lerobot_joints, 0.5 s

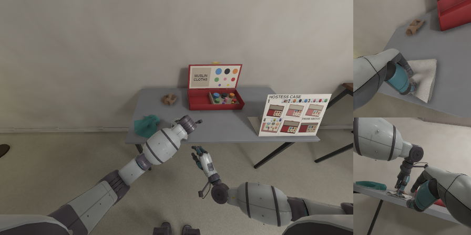R joints 27 54 -82 111 -92 -61 142, 465 -109 36, 77 44 -46, 52 0 86, 14, tips 22 34 153, 23 82 155, 9 54 93. L joints 36 11 -49 99 -10 -100 76, 624 -14 22, 0 -1 -100, -85 -53 1, 15, tips 21 -34 153, 23 -84 155, 9 -54 92. Torso joints 554. Base. Head 0 48. Camera 126 0 733, 67 0 -74, 0 -100 0
{"right_j1.pos": 26.9, "right_j2.pos": 53.7, "right_j3.pos": -81.9, "right_j4.pos": 111.4, "right_j5.pos": -92.2, "right_j6.pos": -61.4, "right_j7.pos": 141.6, "right_grip.pos": 12, "right_thumb_x.pos": 21.6, "right_thumb_y.pos": 33.7, "right_thumb_z.pos": 153.3, "right_index_x.pos": 23.2, "right_index_y.pos": 82.5, "right_index_z.pos": 154.6, "right_middle_x.pos": 8.9, "right_middle_y.pos": 54.4, "right_middle_z.pos": 92.6, "left_j1.pos": 35.6, "left_j2.pos": 11.4, "left_j3.pos": -49.0, "left_j4.pos": 99.3, "left_j5.pos": -9.5, "left_j6.pos": -99.8, "left_j7.pos": 76.1, "left_grip.pos": 13, "left_thumb_x.pos": 20.8, "left_thumb_y.pos": -33.6, "left_thumb_z.pos": 152.5, "left_index_x.pos": 22.6, "left_index_y.pos": -84.5, "left_index_z.pos": 154.9, "left_middle_x.pos": 8.9, "left_middle_y.pos": -54.4, "left_middle_z.pos": 91.8, "t1.pos": 554.1, "forward.pos": 0.0, "left.pos": 0.0, "turn_left.pos": 0.0, "pan.pos": 0.0, "tilt.pos": 47.9}

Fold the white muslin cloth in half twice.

{"right_j1.pos": 27.0, "right_j2.pos": 53.7, "right_j3.pos": -81.9, "right_j4.pos": 111.5, "right_j5.pos": -92.2, "right_j6.pos": -61.3, "right_j7.pos": 141.6, "right_grip.pos": 12, "right_thumb_x.pos": 21.0, "right_thumb_y.pos": 33.4, "right_thumb_z.pos": 152.5, "right_index_x.pos": 23.1, "right_index_y.pos": 82.3, "right_index_z.pos": 154.6, "right_middle_x.pos": 8.8, "right_middle_y.pos": 54.2, "right_middle_z.pos": 92.2, "left_j1.pos": 35.3, "left_j2.pos": 10.1, "left_j3.pos": -48.6, "left_j4.pos": 98.3, "left_j5.pos": -11.2, "left_j6.pos": -102.2, "left_j7.pos": 78.3, "left_grip.pos": 15, "left_thumb_x.pos": 21.4, "left_thumb_y.pos": -31.7, "left_thumb_z.pos": 153.0, "left_index_x.pos": 22.4, "left_index_y.pos": -84.3, "left_index_z.pos": 154.9, "left_middle_x.pos": 8.9, "left_middle_y.pos": -54.5, "left_middle_z.pos": 92.0, "t1.pos": 553.5, "forward.pos": -0.1, "left.pos": 0.0, "turn_left.pos": 0.0, "pan.pos": 0.1, "tilt.pos": 47.9}
